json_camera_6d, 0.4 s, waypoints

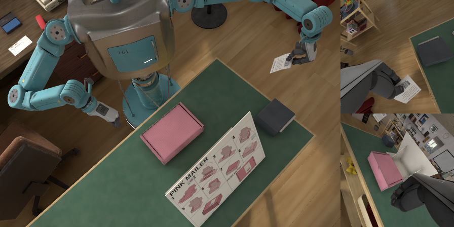R -230 34 1062, 4 42 91, 91 36 -21, 0, tips 14 41 123, 21 51 125, 4 49 124. L 492 -218 1059, -39 16 91, -84 -46 -28, 0, tips 15 -39 123, 20 -51 125, 4 -51 124. Base. Camera 1949, -9 -37 -92
{"right": {"position": [-0.230, 0.034, 1.062], "rotation": [0.410, -0.833, 0.372, 0.911, 0.357, -0.206], "gripper": 0.000, "thumb": [0.014, 0.041, 0.123], "index": [0.021, 0.051, 0.125], "middle": [0.004, 0.049, 0.124]}, "left": {"position": [0.492, -0.218, 1.059], "rotation": [-0.373, 0.872, -0.316, -0.842, -0.461, -0.279], "gripper": 0.000, "thumb": [0.015, -0.039, 0.123], "index": [0.020, -0.051, 0.125], "middle": [0.004, -0.051, 0.124]}, "base": [0.000, 0.000, 0.000]}

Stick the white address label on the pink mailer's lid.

{"right": {"position": [-0.230, 0.034, 1.062], "rotation": [0.410, -0.832, 0.373, 0.911, 0.356, -0.206], "gripper": 0.000, "thumb": [0.015, 0.043, 0.123], "index": [0.021, 0.048, 0.124], "middle": [0.004, 0.049, 0.124]}, "left": {"position": [0.492, -0.218, 1.060], "rotation": [-0.374, 0.873, -0.313, -0.842, -0.461, -0.280], "gripper": 0.000, "thumb": [0.016, -0.047, 0.121], "index": [0.020, -0.048, 0.123], "middle": [0.005, -0.049, 0.123]}, "base": [0.023, -0.059, 0.190]}
